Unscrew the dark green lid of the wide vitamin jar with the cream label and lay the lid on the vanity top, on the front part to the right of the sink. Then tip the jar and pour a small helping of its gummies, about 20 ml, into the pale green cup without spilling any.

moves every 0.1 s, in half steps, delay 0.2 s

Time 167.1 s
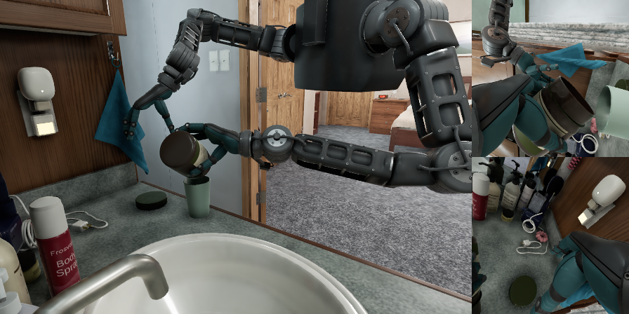C517 R437536437500600499406500467096t515488623i521605625m504606625r487607621e463452530 L466544409415546475551560438085t515500625i521398625m504402626r487401622e604544380

L493512477536500486500
L492512479535500488500
L490512480535500488500
L485512483536500486500
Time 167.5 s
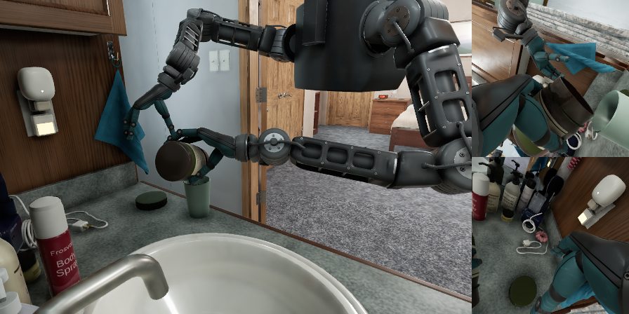C517 R437536437500600499406500467096t515488623i521605625m504606625r487607621e463452530 L464547405419558489556570456085t515500625i521398625m504402626r487401622e603542375

L479510487538500487500
L476508488536502486500
L476508490535502488500
L474506490535502488500
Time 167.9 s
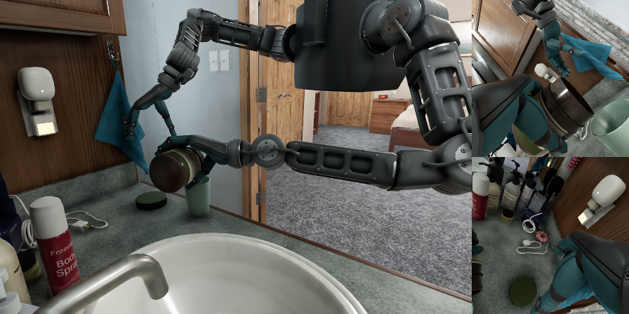C517 R437536437500600499406500467096t515488623i521605625m504606625r487607621e463452530 L461550402425565505563574476085t515500625i521398625m504402626r487401622e599539371

L473508493536502486500t499456495r501509501
L468506494536502486500
L464504495536502486500
L459500497536502486500
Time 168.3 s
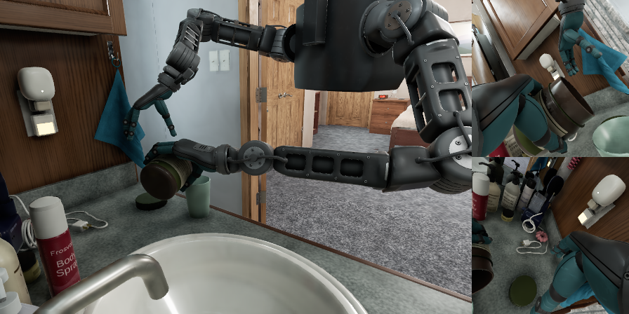C517 R437536437500600499406500467096t515488623i521605625m504606625r487607621e463452530 L456552401431568524569572494085t515500625i521398625m504402626r487401622e593535366

L456500499536504486500
L456502499536504486500
L457502497534504486500
L458504499535504484500
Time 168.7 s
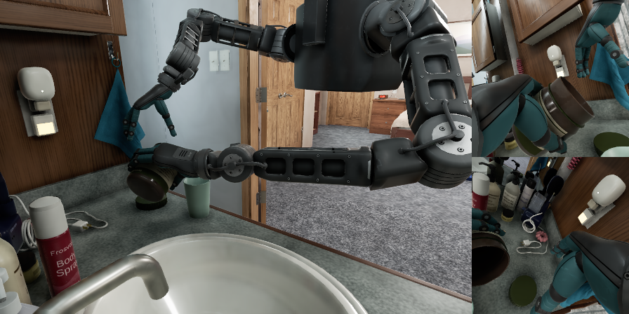C517 R437536437500600499406500467096t515488623i521605625m504606625r487607621e463452530 L447552401438565544575565511085t514500625i521398625m504402626r487401622e582529360

L460508502535504484500
L463512503535502484500t501456495
L465512506534502486500
L465514506535504484500
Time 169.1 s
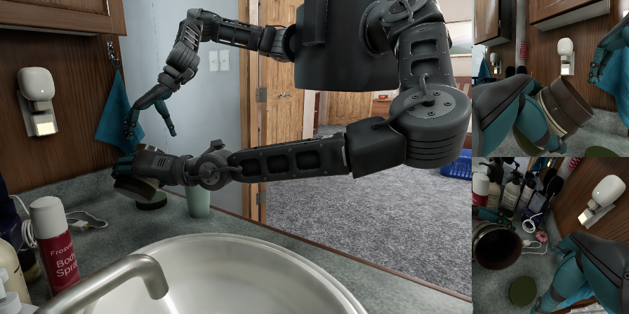C517 R437536437500600499406500467096t515488623i521605625m504606625r487607621e463452530 L439553402445557561582552524085t514500625i521398625m504402626r487401622e569517354

L467518504535504484500
L472522504535504484500
R500500500 L483536507535502484500
L489542507535502484500
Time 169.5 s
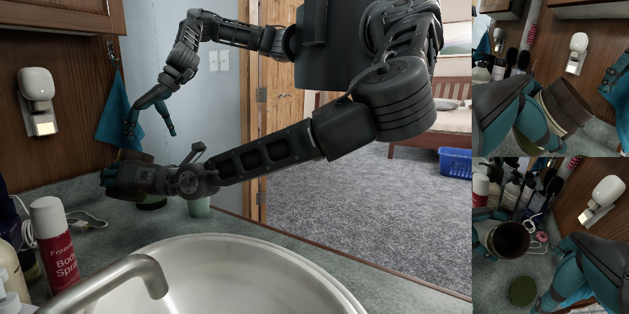C517 R437535437500600499406500467096t515488623i521605625m504606625r487607621e463452530 L432556403452545576587536534085t514500625i521398625m504402626r487401622e555507355

L494550506535502484500
L496550507535502484500
L497552510531502482500
L498548508528502486500
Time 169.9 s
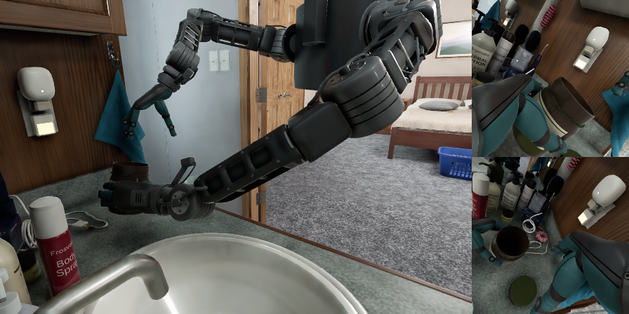C517 R437535437500600499406500467096t515488623i521605625m504606625r487607621e463452530 L430564405458529586591517539085t514500625i521398625m504402626r487401622e546506361

L496542505518500491500t502456495i500515503r500509501
L499534502510500495500
L500524500
L500516500
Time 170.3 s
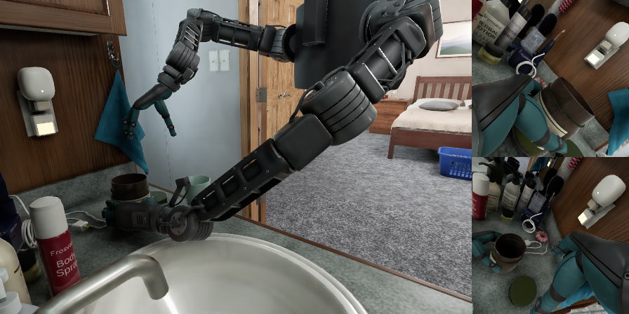C517 R437535437500600500406500467096t515488623i521605625m504606625r487607621e463452530 L430573407461517590592503539085t515500625i521398625m504402626r487401622e540512371

hold
hold
hold
Lt499467499i500511503m501511500r500507501
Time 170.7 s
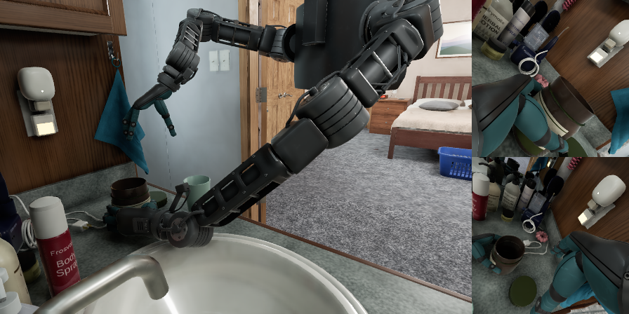C517 R437535437500600499406500467096t515488623i521605625m504606625r487607621e463452530 L430576407461516591592502539085t517500625i521398625m504402626r487401622e539514374

L500502500t499489501i500504501m500504500r500502500
Lt500501500i500499500m500499500r500499500
Lt500502500i500498499m500497500r500496500
Lt500503500i500497499m500495500
Lt499508499m500493500r500494500
Lt498508498
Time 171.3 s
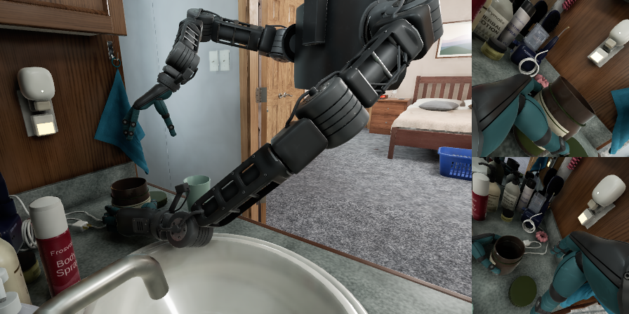C517 R437535437500600499406500467096t515488623i521605625m504606625r487607621e463452530 L429576407461516591592502539092t517504625i521394624m504401626r487399622e539514375

Lt498507498
Lt499502500i500499500
hold
hold
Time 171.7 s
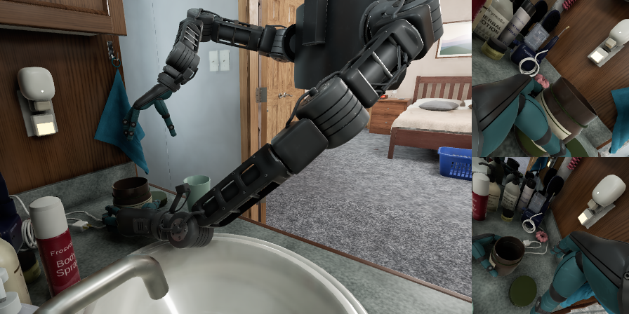C517 R437536437500600499406500467096t515488623i521605625m504606625r487607621e463452530 L430576407461516591592502539096t516513623i521395624m504394626r487394622e539514375

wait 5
L501498498
hold
L501498498
L501498498
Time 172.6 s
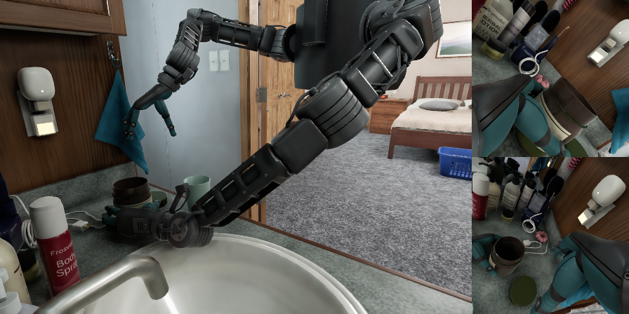C517 R437535437500600499406500467096t515488623i521605625m504606625r487607621e463452530 L430576407461516591592502539096t515512623i521394624m504394626r487393622e539514374

L501498496
L505496491
L507490485
L512480470
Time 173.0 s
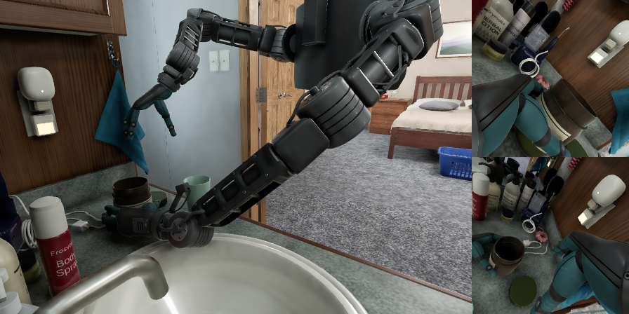C517 R437535437500600499406500467096t515488623i521605625m504606625r487607621e463452530 L430575406461516591592502539096t515512623i521394624m504394626r487393622e540514374

L519468454
L525452441
L528438433
L528430433
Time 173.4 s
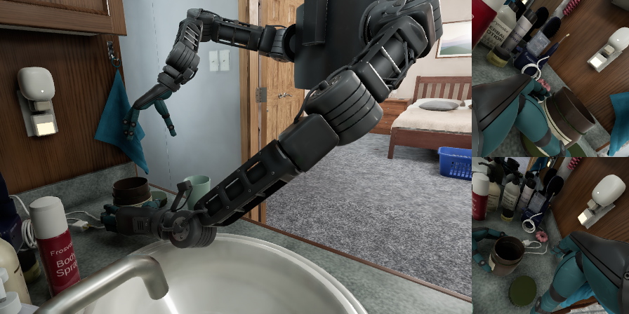C517 R437535437500600499406500467096t515488623i521605625m504606625r487607621e463452530 L432572401461516591592502539096t515512623i521394624m504394626r487393622e543511367

L526432437e535442444
L521448452e525452462
L512464468
R499500502502500501500 L506484487503500499500
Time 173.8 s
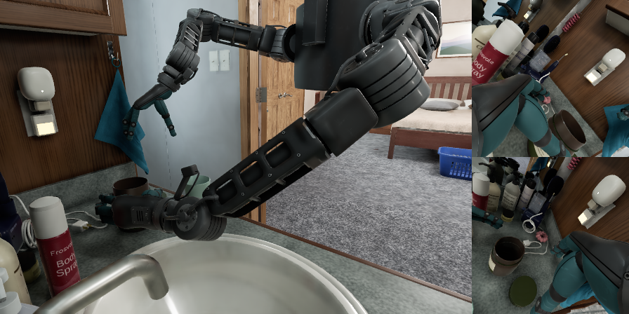C517 R437536437500600499406500467096t515488623i521605625m504606625r487607621e463452530 L438558387461516590592502540096t515512623i521394624m504394626r487393622e551500354

hold
L500500500500500500500
hold
hold
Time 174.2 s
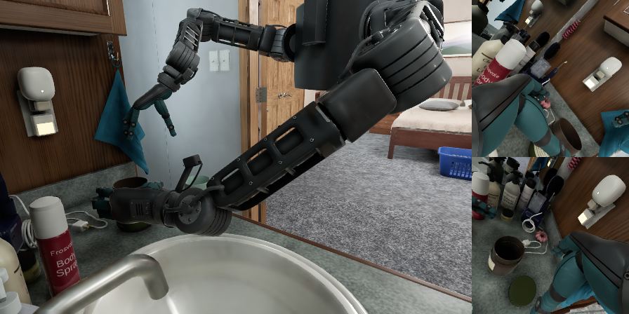C517 R437536437500600500406500467096t515488623i521605625m504606625r487607621e463452530 L440553383461516591592501540096t515512623i521394624m504394626r487393622e553496351

hold
hold
hold
hold
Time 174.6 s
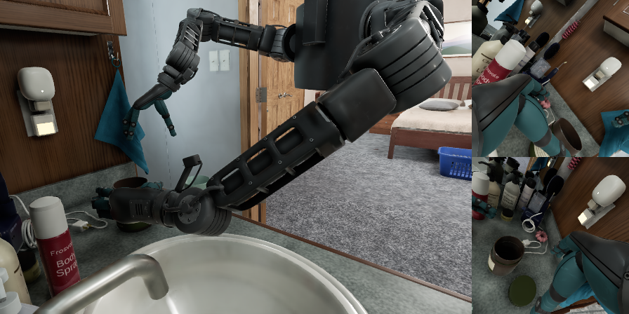C517 R437535437500600500406500467096t515488623i521605625m504606625r487607621e463452530 L440553383461516591592502540096t515512623i521394624m504394626r487393622e553496351

hold
hold
hold
hold
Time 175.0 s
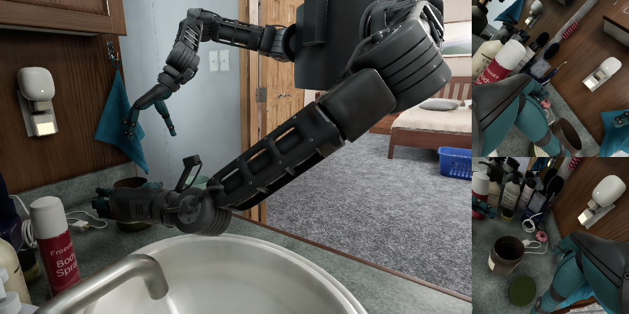C517 R437535437500600500406500467096t515488623i521605625m504606625r487607621e463452530 L440553383461516591592502540096t515512623i521394624m504394626r487393622e553496351

hold
hold
hold
hold
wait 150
done
